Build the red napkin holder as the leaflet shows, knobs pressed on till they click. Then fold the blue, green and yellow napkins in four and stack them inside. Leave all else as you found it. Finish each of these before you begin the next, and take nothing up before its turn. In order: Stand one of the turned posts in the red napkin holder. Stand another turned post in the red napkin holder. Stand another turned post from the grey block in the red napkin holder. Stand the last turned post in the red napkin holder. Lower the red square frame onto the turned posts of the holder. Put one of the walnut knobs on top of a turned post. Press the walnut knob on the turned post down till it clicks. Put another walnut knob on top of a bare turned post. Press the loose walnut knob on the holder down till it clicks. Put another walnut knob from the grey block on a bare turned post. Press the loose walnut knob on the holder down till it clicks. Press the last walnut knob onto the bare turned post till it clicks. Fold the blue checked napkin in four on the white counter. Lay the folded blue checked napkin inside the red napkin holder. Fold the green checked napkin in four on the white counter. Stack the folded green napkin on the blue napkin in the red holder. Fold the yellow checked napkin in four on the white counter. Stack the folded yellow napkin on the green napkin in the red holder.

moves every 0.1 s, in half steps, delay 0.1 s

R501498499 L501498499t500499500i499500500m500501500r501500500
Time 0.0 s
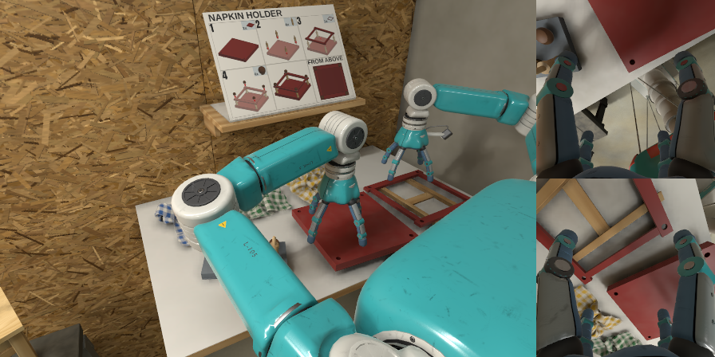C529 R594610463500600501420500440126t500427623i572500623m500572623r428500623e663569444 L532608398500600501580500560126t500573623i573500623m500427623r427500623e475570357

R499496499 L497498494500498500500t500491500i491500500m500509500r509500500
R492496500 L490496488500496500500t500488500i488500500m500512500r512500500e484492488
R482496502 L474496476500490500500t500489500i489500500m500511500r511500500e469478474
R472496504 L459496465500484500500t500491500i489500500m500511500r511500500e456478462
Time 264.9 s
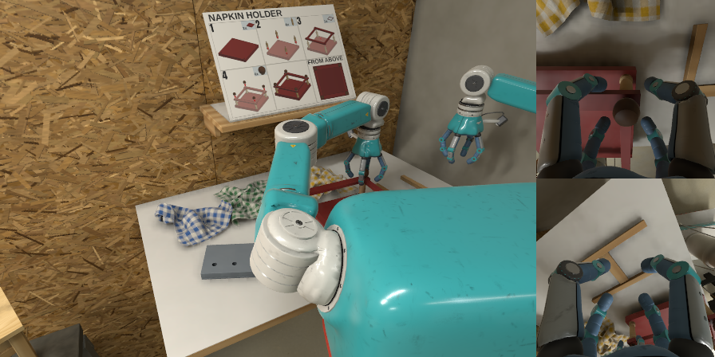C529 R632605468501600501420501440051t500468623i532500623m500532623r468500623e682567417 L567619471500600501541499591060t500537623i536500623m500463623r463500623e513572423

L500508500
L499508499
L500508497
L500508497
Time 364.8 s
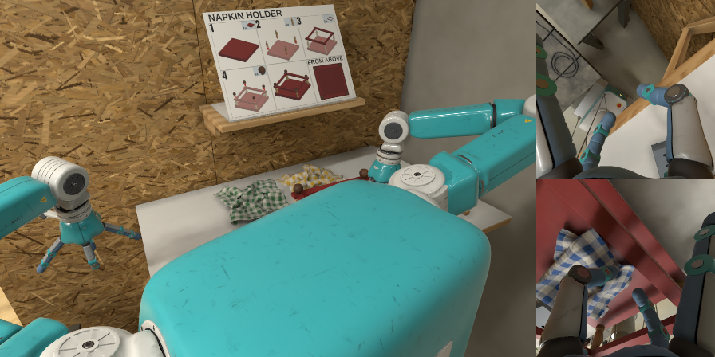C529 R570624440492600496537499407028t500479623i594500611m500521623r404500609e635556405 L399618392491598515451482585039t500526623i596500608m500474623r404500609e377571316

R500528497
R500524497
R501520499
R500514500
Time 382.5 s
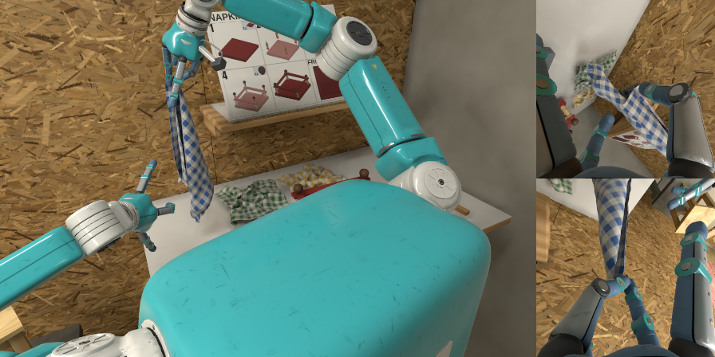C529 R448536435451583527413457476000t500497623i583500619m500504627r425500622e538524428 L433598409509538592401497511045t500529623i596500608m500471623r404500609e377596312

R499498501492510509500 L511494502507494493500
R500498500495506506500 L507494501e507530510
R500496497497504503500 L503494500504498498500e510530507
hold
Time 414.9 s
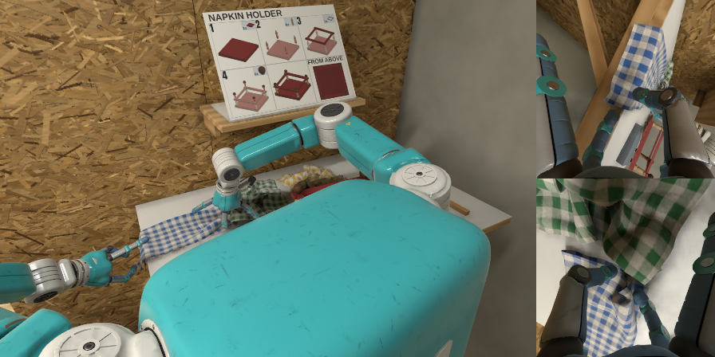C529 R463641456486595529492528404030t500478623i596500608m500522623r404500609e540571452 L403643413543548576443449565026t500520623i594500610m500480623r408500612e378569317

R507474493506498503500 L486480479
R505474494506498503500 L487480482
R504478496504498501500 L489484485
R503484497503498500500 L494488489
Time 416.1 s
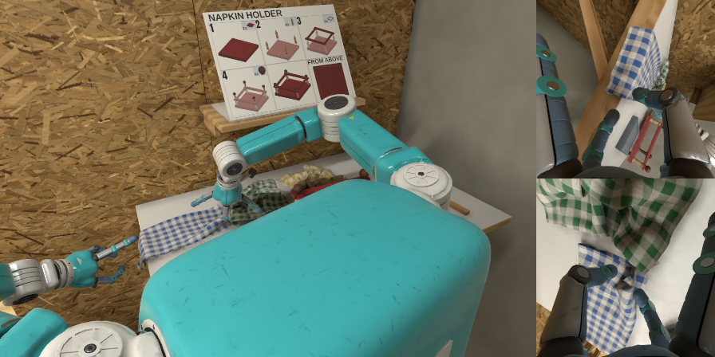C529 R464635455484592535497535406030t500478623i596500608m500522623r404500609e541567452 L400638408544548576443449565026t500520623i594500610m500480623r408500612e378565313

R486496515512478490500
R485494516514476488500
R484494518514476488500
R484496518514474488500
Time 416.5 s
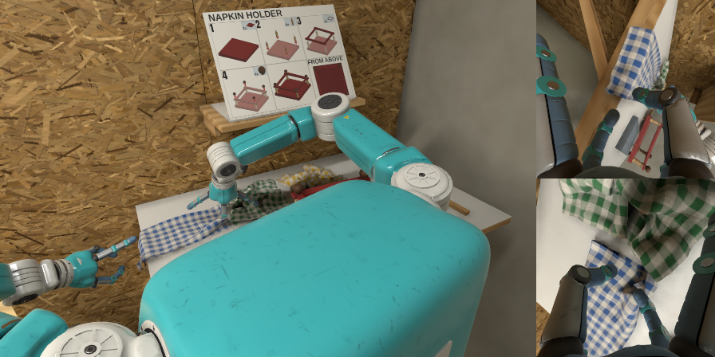C529 R460634459486590541516543411030t500478623i596500608m500522623r404500609e536565450 L400638408544548576443449565026t500520623i594500610m500480623r408500612e378565313

R485496516514474488500
R486496515514476488500
R486500515512480490500
R489508512508486494500
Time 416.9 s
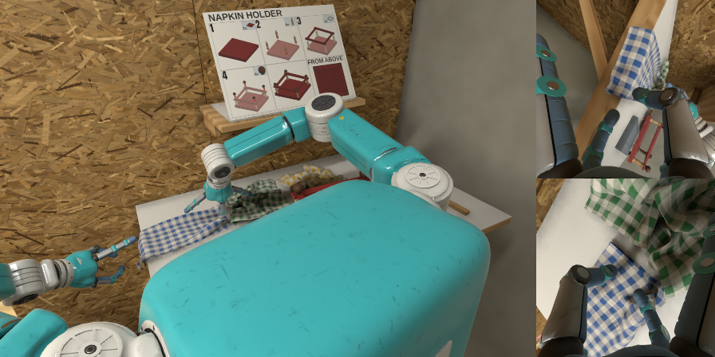C529 R457634463486587547536549420030t500478623i596500608m500522623r404500609e533565448 L400638408544548576443449565026t500520623i594500610m500480623r408500612e378565313

R493516507506492497500
R497522503
R501522499
R504516493
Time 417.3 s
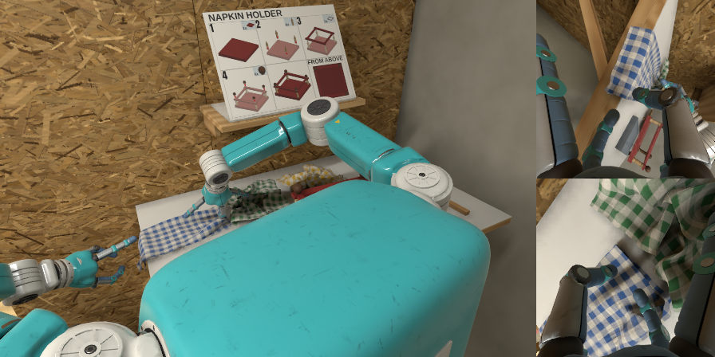C529 R456639464486586549539550423030t500478623i596500608m500522623r404500609e531568448 L400638408544548576443449565026t500520623i594500610m500480623r408500612e378565313

R508506488
R511500483
R512498481
R512498481
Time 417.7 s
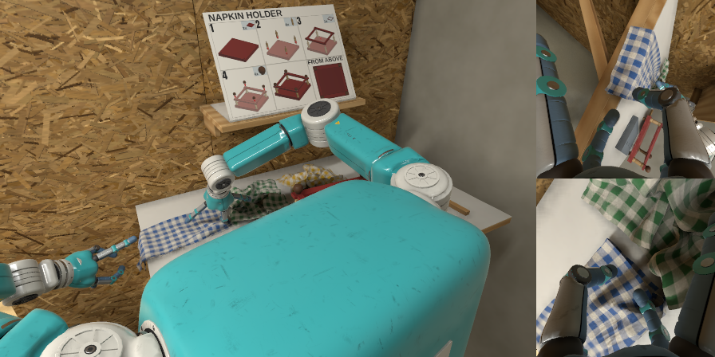C529 R457640462486586549539550423030t500478623i596500608m500522623r404500609e532569448 L400638408544548576443449565026t500520623i594500610m500480623r408500612e378565313

R511498483
R512498481
R512498481
R511498483
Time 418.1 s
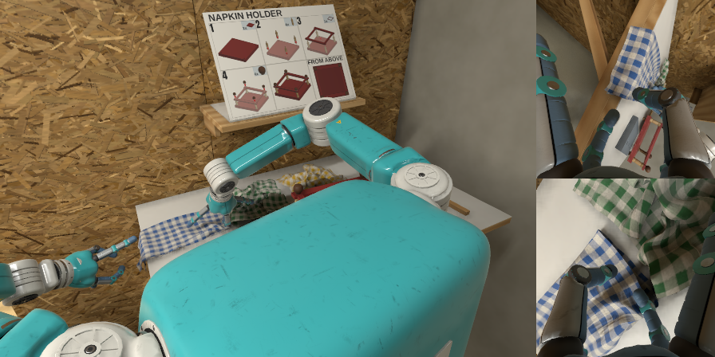C529 R460640457486586549539550423030t500478623i596500608m500522623r404500609e533568449 L400638408544548576443449565026t500520623i594500610m500480623r408500612e378565313

R511498483
R512498481
R512500481e503492500
R512498481
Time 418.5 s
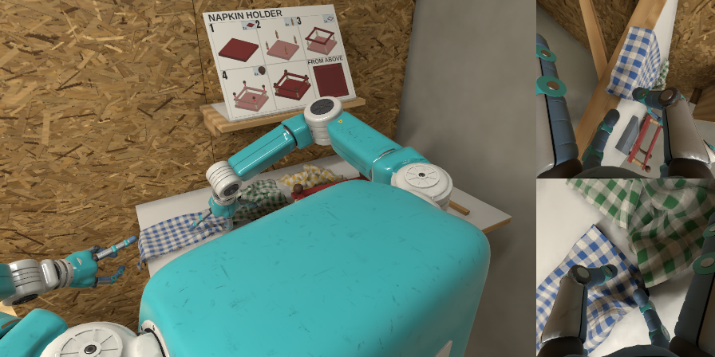C529 R462641454486586549539550423030t500478623i596500608m500522623r404500609e533568449 L400638408544548576443449565026t500520623i594500610m500480623r408500612e378565313

R509496481
R506488481
R505480483
R504472484
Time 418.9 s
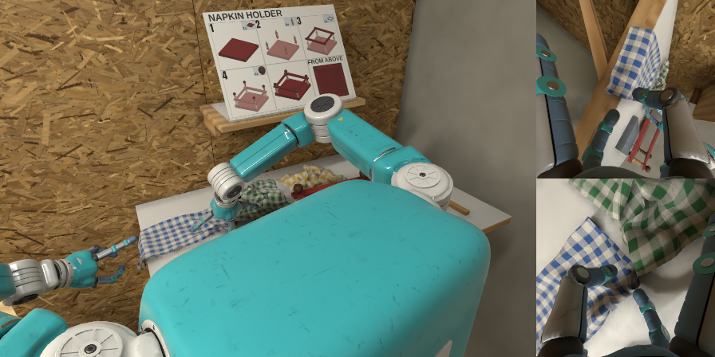C529 R463639450486586549539550423030t500478623i596500608m500522623r404500609e534565449 L400638408544548576443449565026t500520623i594500610m500480623r408500612e378565313

R499468486
R500472489
R500480492
R501488496
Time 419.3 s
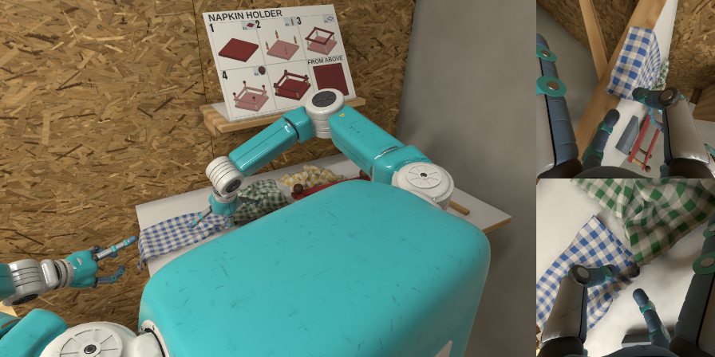C529 R463634448486586549539550423030t500478623i596500608m500522623r404500609e534562448 L400638408544548576443449565026t500520623i594500610m500480623r408500612e378565313

hold
hold
R499496499499502501500t500496500m500504501
R494496497496506502500t500487500m500513501
R489496498494512503500
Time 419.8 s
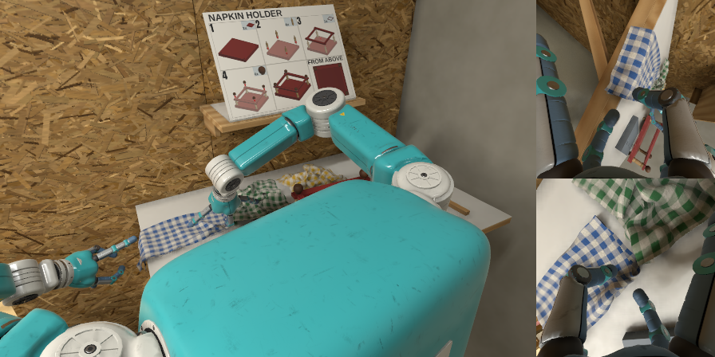C529 R463633448486586549538550422031t500478623i596500608m500522623r404500609e534562448 L400638408544548576443449565026t500520623i594500610m500480623r408500612e378565313

R484494496492518506500m500510500
R481492497489522509500
R479492497486526509500
R476492497486528509500
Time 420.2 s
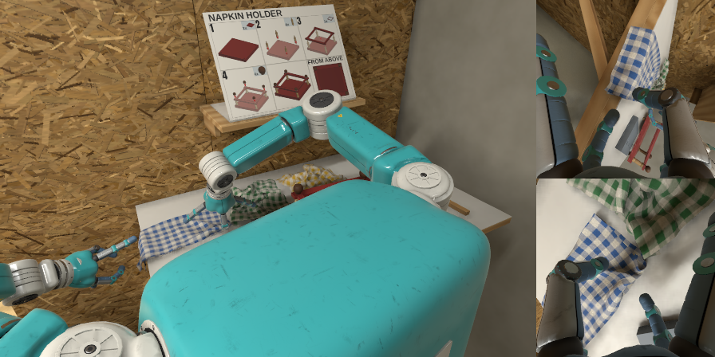C529 R459633447488589544524545414056t500465624i596500608m500534624r404500609e531564447 L400638408544548576443449565026t500520623i594500610m500480623r408500612e378565313

R476492497486528509500
R477492498488526510500
R476492497488526510500
R476490497486528509500
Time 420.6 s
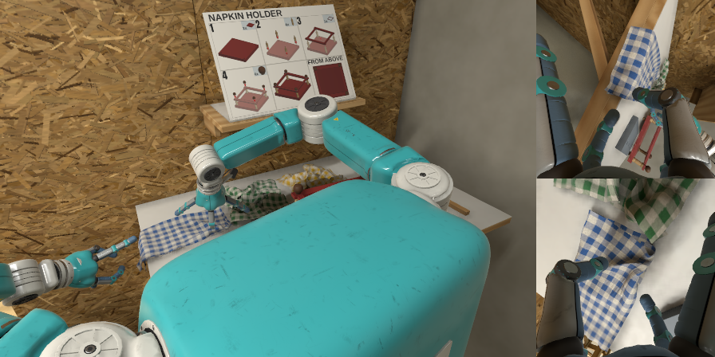C529 R454632447490593536502537407056t500465624i596500608m500535623r404500609e527566446 L400638408544548576443449565026t500520623i594500610m500480623r408500612e378565313

R477490495486528509500
R477492495486528509500
R477492498488528510500
R476494497486526509500e484504491
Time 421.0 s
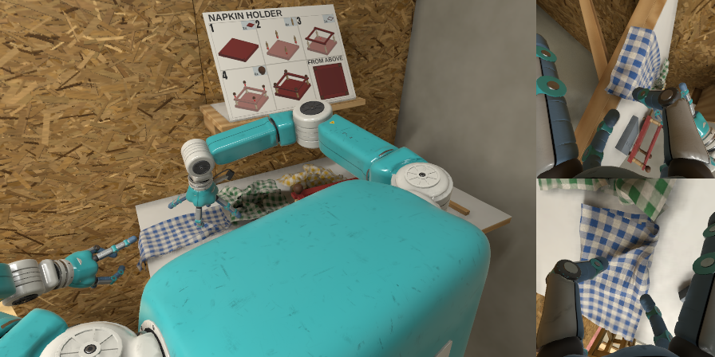C529 R449631446490595529483527405056t500465624i596500608m500535623r404500609e525568444 L400638408544548576443449565026t500520623i594500610m500480623r408500612e378565313

R476496497488528508500
R476498497489528503500
R477500498490530502500
R477502498490530502500
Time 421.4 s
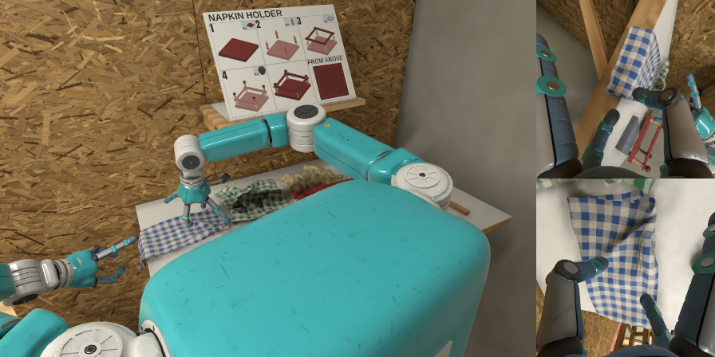C529 R443630445492597521459516410056t500465624i596500608m500535623r404500609e519570441 L400638408544548576443449565026t500520623i594500610m500480623r408500612e378565313

R477504498489530500500
R476506500490530499500
R476506500490530499500
R477504498489530500500
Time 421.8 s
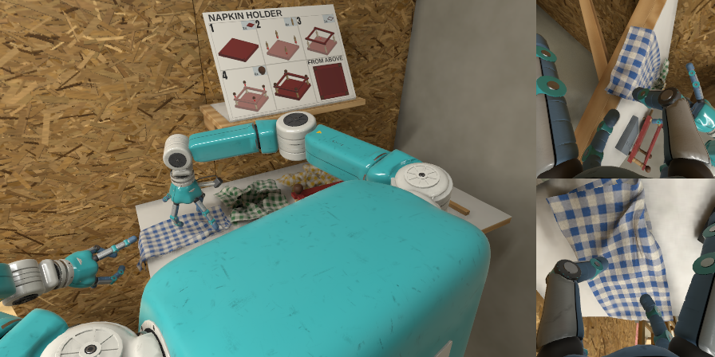C529 R438632445496599515439509421056t500465624i596500608m500535623r404500609e512574435 L400638408544548576443449565026t500520623i594500610m500480623r408500612e378565313

R477504498489530500500
R476504500490530499500
R476504500490528499500
R479504499492526500500
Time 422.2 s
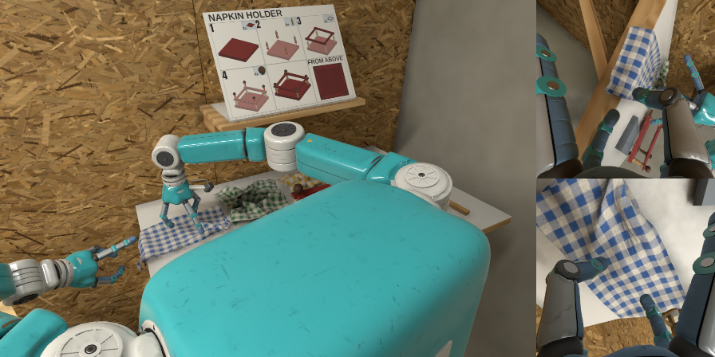C529 R433634445499600507423503436056t500465624i596500608m500535623r404500609e504577427 L400638408544548576443449565026t500520623i594500610m500480623r408500612e378565313

R484502499493522502500
R489500500496516502500
R493498499497508500500
R496498499500504500500
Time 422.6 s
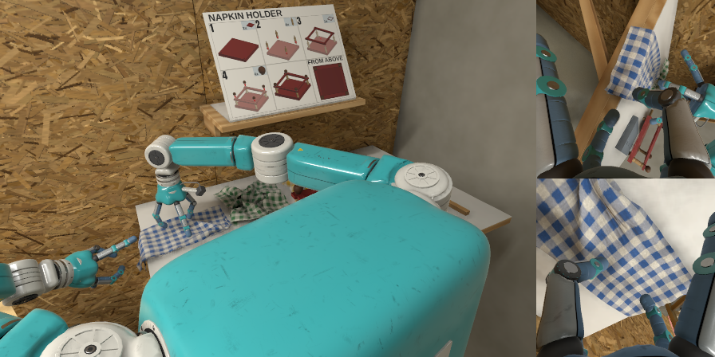C529 R430635445499600502415500447056t500465624i596500608m500535623r404500609e500579422 L400638408544548576443449565026t500520623i594500610m500480623r408500612e378565313

hold
hold
hold
R503500500
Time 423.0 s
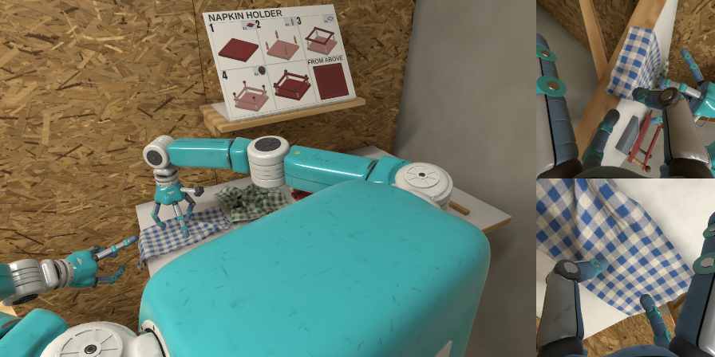C529 R429635445499600502414500449056t500465624i596500608m500535623r404500609e498580419 L400638408544548576443449565026t500520623i594500610m500480623r408500612e378565313

R504506501500502500500
R506514503
R506520503500504500500
R506524503500504500500
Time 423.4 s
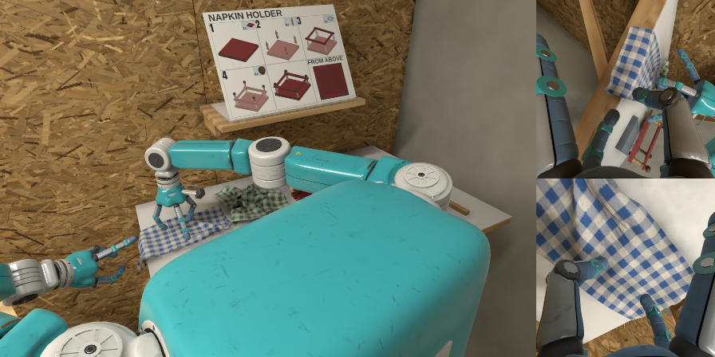C529 R430639446499600502413500451056t500465624i596500608m500535623r404500609e499581420 L400638408544548576443449565026t500520623i594500610m500480623r408500612e378565313

R504524501
R503520500500502500500
R501516499
R501510499
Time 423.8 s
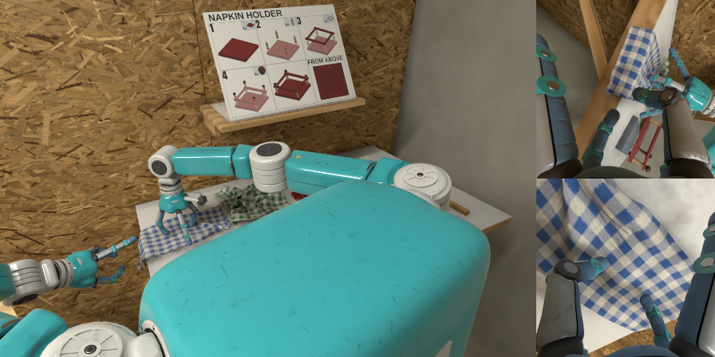C529 R431643446500600502412500452056t500465624i596500608m500535623r404500609e499584421 L400638408544548576443449565026t500520623i594500610m500480623r408500612e378565313

R501506499
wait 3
R501498499
R501500499
R501504499
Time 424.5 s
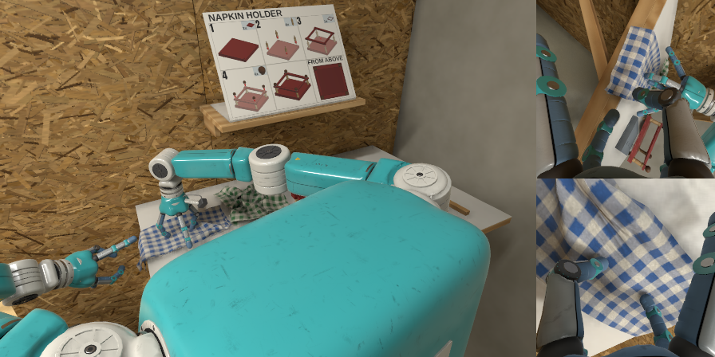C529 R431645446499600502412500452056t500465623i596500608m500535623r404500609e499585420 L400638408544548576443449565026t500520623i594500610m500480623r408500612e378565313

R501506499
R501506499
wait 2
Rt500505500m500495500
hold
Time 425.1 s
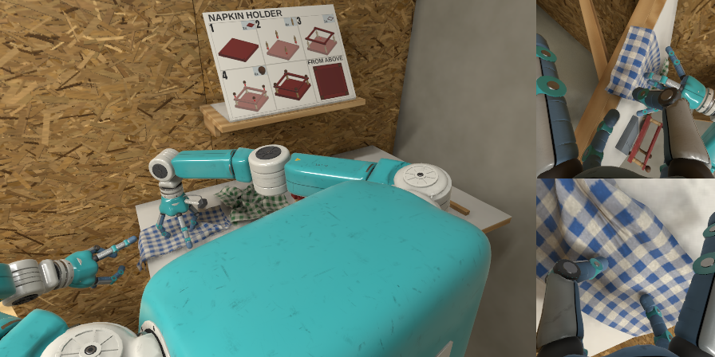C529 R431645446499600502412500452056t500465623i596500608m500535623r404500609e498585420 L400638408544548576443449565026t500520623i594500610m500480623r408500612e378565313

Rt500505500
Rt500505500m500495500
Rt500505500m500496500
R501504499t500505500m500496500
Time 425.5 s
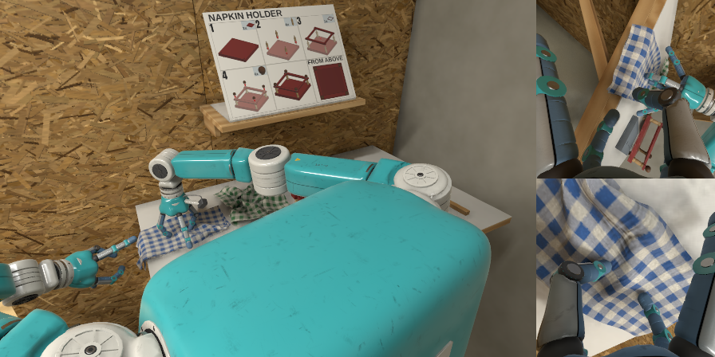C529 R431645446500600502412501452046t500470623i596500608m500530623r404500609e498585419 L400638408544548576443449565026t500520623i594500610m500480623r408500612e378565313

Rt500505500m500496500
Rt500505500m500496500
R501506499t500504500
Rt500504500m500496500
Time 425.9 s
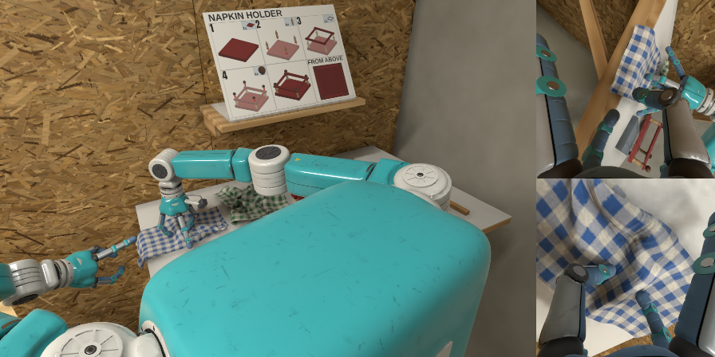C529 R431645446500600502412501452035t500477623i596500608m500526622r404500609e498585419 L400638408544548576443449565026t500520623i594500610m500480623r408500612e378565313

R501504499t500504501m500497501
Rm500497501
R501506499t500504501m500497501
R501506499t500504500m500496500
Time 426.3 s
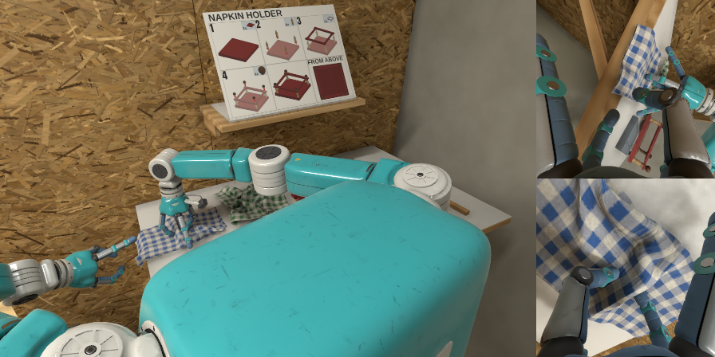C529 R431645446499600502412501452027t500482623i596500608m500522623r404500609e498585420 L400638408544548576443449565026t500520623i594500610m500480623r408500612e378565313

Rt500505500m500496500
Rt500505500m500496500
Rm500496500
R501504499t500504501m500496501
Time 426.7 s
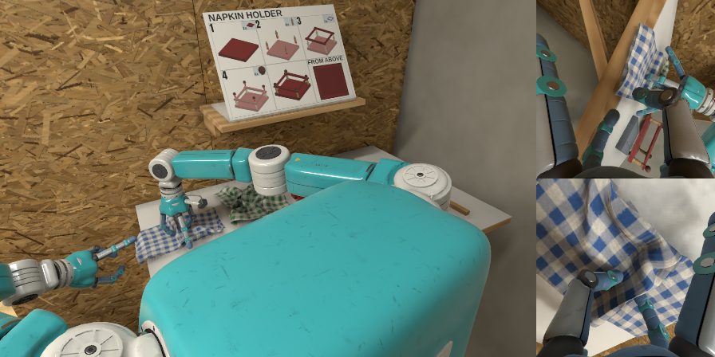C529 R431645446499600502412500452018t500488623i596500608m500519623r404500609e498585420 L400638408544548576443449565026t500520623i594500610m500480623r408500612e378565313

Rt500503501
R501506499t500504501m500496501
Rt500504500m500495500
R501506499t500505500m500495500
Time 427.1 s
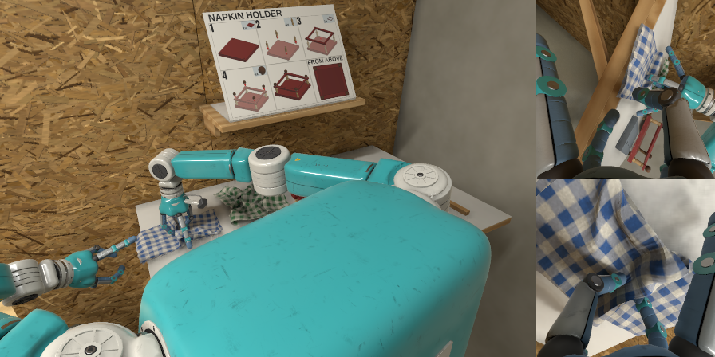C529 R431645446499600502412500452007t500493623i596500608m500514623r404500609e498585419 L400638408544548576443449565026t500520623i594500610m500480623r408500612e378565313

Rt500504500m500495500
Rt500504501m500496501
Rt500504500m500496500
Rt500506496i499500501m500491495
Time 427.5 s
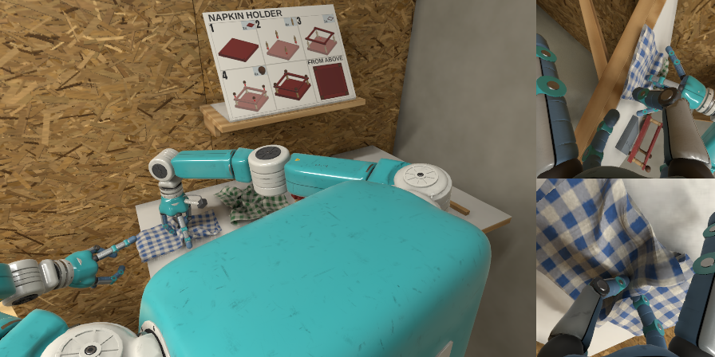C529 R430645446499600502412500452001t500497624i596500608m500511624r404500609e498585419 L400638408544548576443449565026t500520623i594500610m500480623r408500612e378565313

R501506499t500522483i496500504m500469476r504500503
Rt500533467i495500504m500457452r505500504
Rt500536461i495500504m500455443r505500504
Ri495500504m500455444r505500504
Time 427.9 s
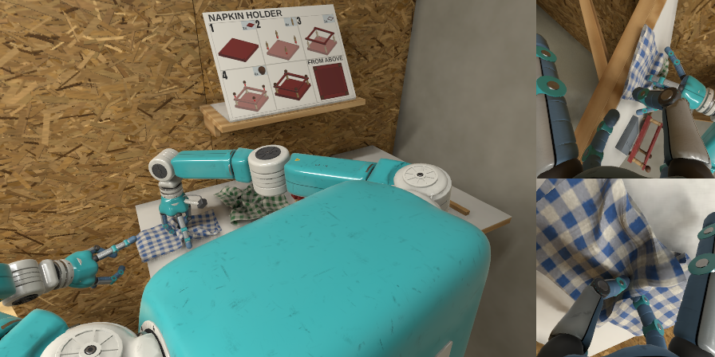C529 R430645446499600502412500452000t500498623i593500611m500511623r407500611e498585419 L400638408544548576443449565026t500520623i594500610m500480623r408500612e378565313

Ri495500504r505500504
Ri495500504r506500504
Ri494500504r506500504
R501506499i494500504r506500504
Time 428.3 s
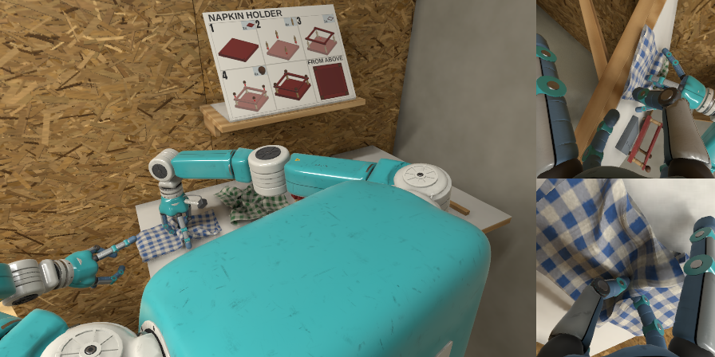C529 R430645446499600502412500452000t500498623i587500616m500511623r414500616e498585419 L400638408544548576443449565026t500520623i594500610m500480623r408500612e378565313

Rr506500503
Rt500535462i496500502r506500503
Rr506500503
R503504497i498500501r505500503
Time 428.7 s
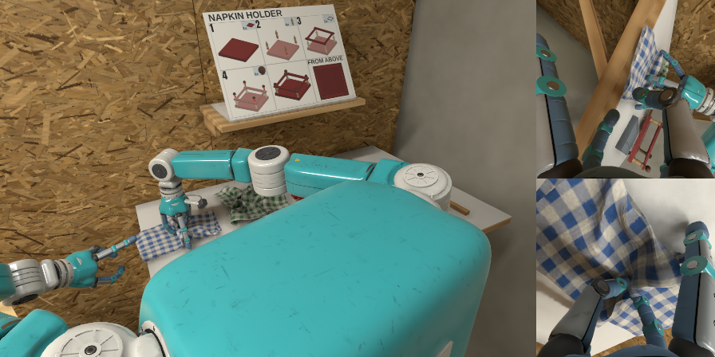C529 R430645446499600502412500452000t500498623i581500619m500511623r421500620e498585419 L400638408544548576443449565026t500520623i594500610m500480623r408500612e378565313

R503500497i497500502r504500502
R503494500i496500502
R503486497i497500501
R503478497i499500500
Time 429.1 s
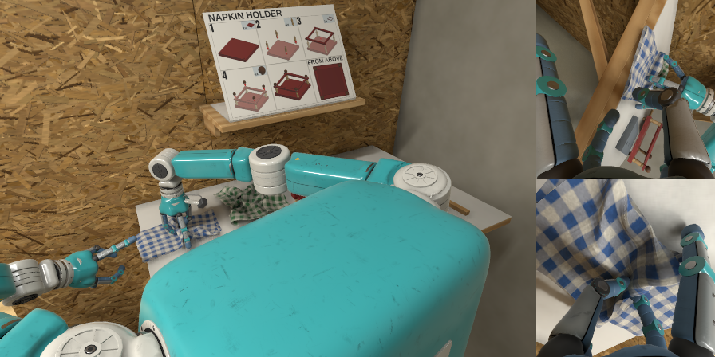C529 R431644446500600502412500452000t500498623i578500621m500511623r425500622e499584421 L400638408544548576443449565026t500520623i594500610m500480623r408500612e378565313

R501472499i499500500
R501472499i498500501
R503474497
R503478497
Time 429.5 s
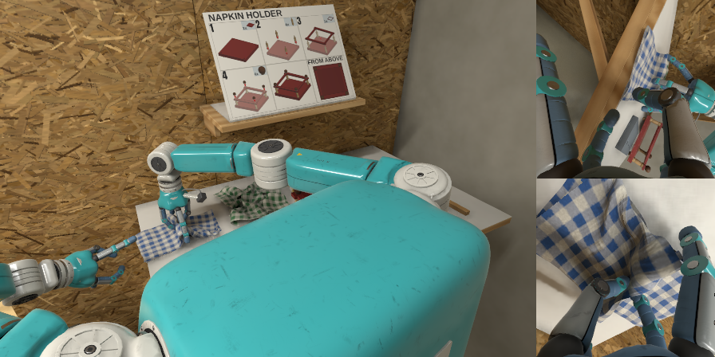C529 R431639446499600502412500452000t500498623i576500622m500511623r425500622e500582422 L400638408544548576443449565026t500520623i594500610m500480623r408500612e378565313

R501484499
R501488499 L501498499
hold
hold
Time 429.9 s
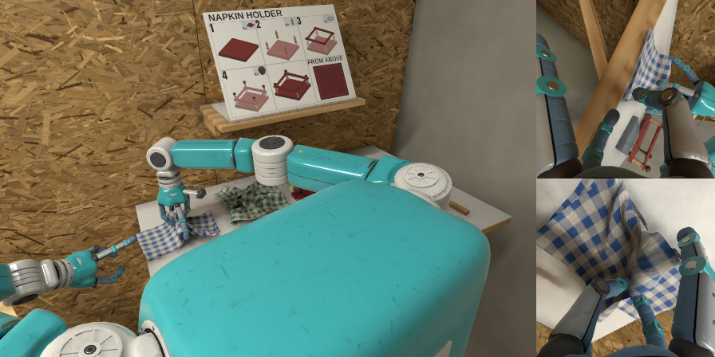C529 R431637446500600502412500452000t500498623i576500622m500511623r425500622e500580423 L400638408544548576443449565026t500520623i594500610m500480623r408500612e378565313

hold
R501494499
R501488499
R501480499
R501472499
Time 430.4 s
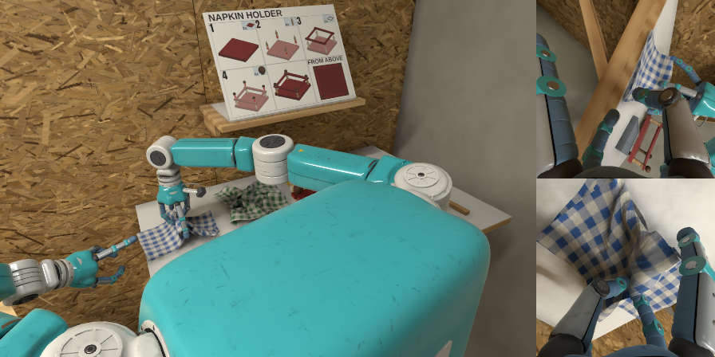C529 R431636446499600502412500452000t500498623i576500622m500511623r425500622e500580423 L400638408544548576443449565026t500520623i594500610m500480623r408500612e378565313

R503466497
R503460497
R501458499
R501458499
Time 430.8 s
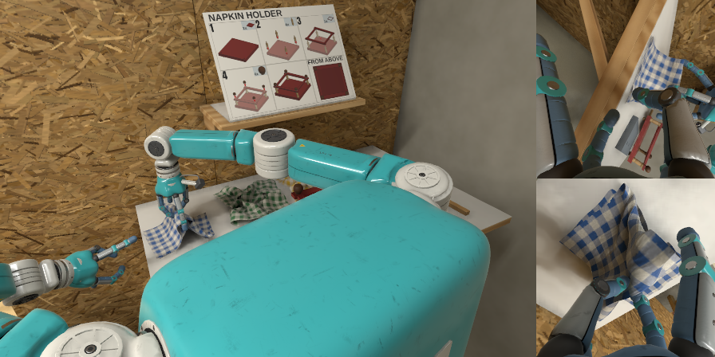C529 R431628445499600502412500452000t500498623i576500622m500511623r425500622e501577423 L400638408544548576443449565026t500520623i594500610m500480623r408500612e378565313

R503460497
R506460497
R510462495
R514462491
